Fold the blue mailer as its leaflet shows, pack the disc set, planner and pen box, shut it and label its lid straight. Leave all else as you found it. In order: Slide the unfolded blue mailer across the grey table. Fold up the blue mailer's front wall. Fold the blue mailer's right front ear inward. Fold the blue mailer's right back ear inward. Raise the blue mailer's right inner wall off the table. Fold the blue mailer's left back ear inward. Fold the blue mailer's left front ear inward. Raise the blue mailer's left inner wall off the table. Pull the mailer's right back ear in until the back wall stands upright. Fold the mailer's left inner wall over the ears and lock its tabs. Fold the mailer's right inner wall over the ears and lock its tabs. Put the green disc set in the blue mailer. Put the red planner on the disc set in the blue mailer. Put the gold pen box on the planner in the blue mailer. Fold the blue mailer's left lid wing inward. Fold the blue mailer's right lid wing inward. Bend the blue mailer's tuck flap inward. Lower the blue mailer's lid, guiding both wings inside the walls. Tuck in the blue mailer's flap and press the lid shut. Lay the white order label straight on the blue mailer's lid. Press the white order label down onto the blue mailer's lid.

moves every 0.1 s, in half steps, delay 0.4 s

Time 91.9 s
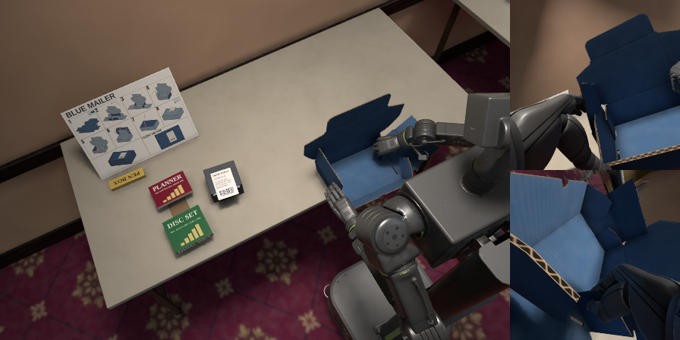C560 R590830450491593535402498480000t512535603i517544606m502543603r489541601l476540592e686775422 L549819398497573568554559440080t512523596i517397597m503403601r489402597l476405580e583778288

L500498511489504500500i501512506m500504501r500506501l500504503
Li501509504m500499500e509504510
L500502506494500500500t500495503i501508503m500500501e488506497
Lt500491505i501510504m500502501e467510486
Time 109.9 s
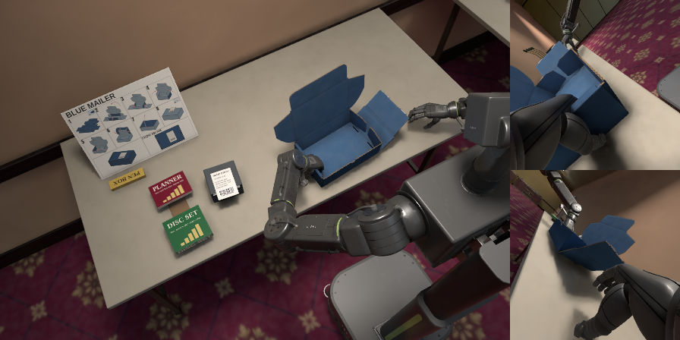C560 R629829480453588506413452513062t513502605i517576605m503576606r490577602l477578591e698767419 L527836433499600502414500449012t513470603i517445605m503445603r489446602l477445592e499773352

L505492498t503474488i500514495m501507498r500504499
Lt504469483i500517493m501509497r501505499
L504498500498500499500t503475486m500506498
Lt503476486i499517493m500506498r500503499l501502500
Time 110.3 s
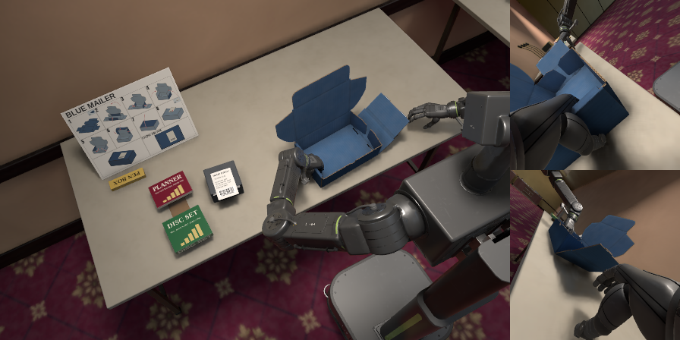C560 R629829480453588506413453513062t513502605i517576605m503576606r490577602l477578591e698766419 L527836432495600498414494449016t513472604i517444606m503443605r489444602l476445592e498771353

Lt502475486m500506498
Li499518493m500507498l500503500
Lt503474485
hold
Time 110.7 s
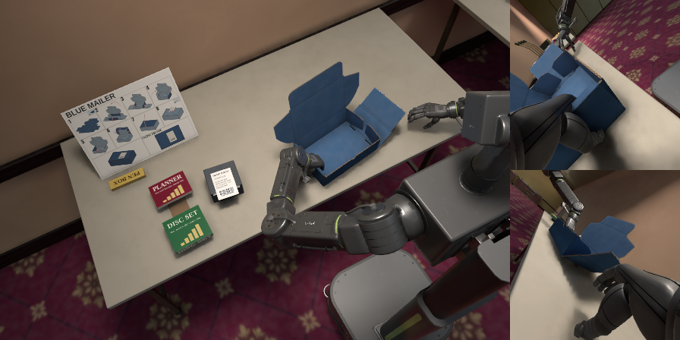C560 R629829480453588506413453513062t513502605i517576605m503576606r490577602l477578591e699766419 L527835432494600496415493448004t514465602i518448604m504448604r490448601l476446592e498771353

hold
Lt501483492i498510496m500504498
L499500497t500497499i499502500m500501500r500501500
Lt500501500i500499500m500499500r500499500l500499500
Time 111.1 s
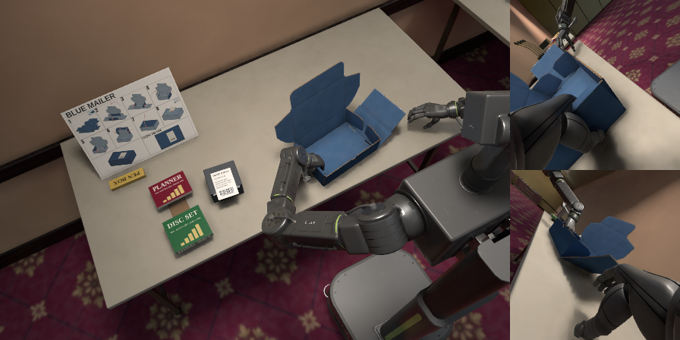C560 R629829480453588506413453513062t513502605i517576605m503576606r490577602l477578591e699766419 L527835432494600496415492448004t514465602i520449604m503449604r489449601l477449592e498771354

Lt500501500i501498500m500498500r500498500l500498500
Lt500501500i501498500m500497500r500497500l500497500
Lt500500499i500498500r500497500l500497500
L499500497
